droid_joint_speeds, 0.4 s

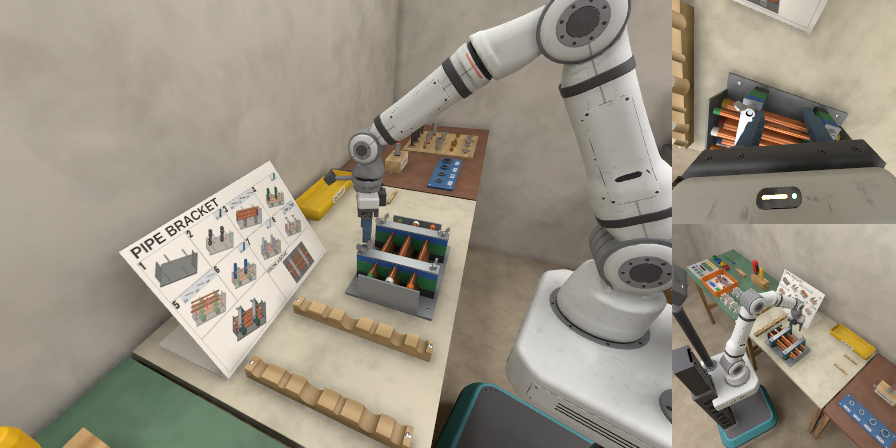R joints -14 24 106 0 49 -25, 554 122 116, 1 0 -100, 63 -78 1, 56. Torso joints 491. Base. Camera 185 661 558, 55 -63 -54, -77 -64 -4

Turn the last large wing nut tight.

[-0.11, -0.06, 0.10, -0.01, -0.04, -0.06, 0.49, 0.000, 0.000, 0.000, 0.000]
